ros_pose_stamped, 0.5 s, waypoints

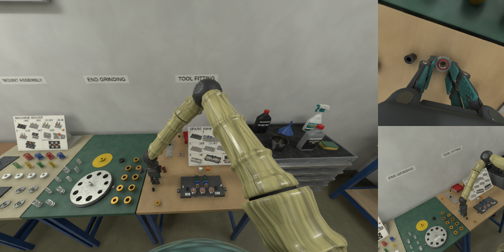R 669 44 901, 0 0 -100, 97 -26 0, 33. Base. Head -17 36. Camera 134 -26 1698, 78 -24 -58, -29 -96 0
pose: {position: {x: 0.6686, y: 0.0438, z: 0.9010}, orientation: {x: 0.794, y: 0.607, z: 0.002, w: 0.001}}
gripper: {position: 0.0331}
base: {forward: 0.0000, left: 0.0000, turn_left: 0.000}
head: {pan: -0.299, tilt: 0.621}

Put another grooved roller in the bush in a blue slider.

pose: {position: {x: 0.6654, y: 0.0367, z: 0.9232}, orientation: {x: 0.780, y: 0.626, z: 0.002, w: 0.001}}
gripper: {position: 0.0229}
base: {forward: -0.0002, left: 0.0000, turn_left: 0.000}
head: {pan: -0.296, tilt: 0.621}
